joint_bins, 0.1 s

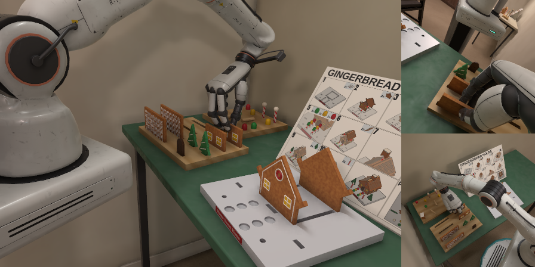R joints 4 58 60 -38 123 154, 621 -48 854, -4 -10 -99, -94 35 0, 3, tips 22 54 176, 33 78 178, 9 78 178, -14 57 87, -29 57 78. Torso joints 523. Base. Camera -154 -515 1181, 74 55 -37, 61 -80 3

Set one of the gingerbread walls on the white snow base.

128 128 128 128 128 128 0 128 128 128 128 128 128 128 128 128 127 128 127 128 128 127 128 128 128 128
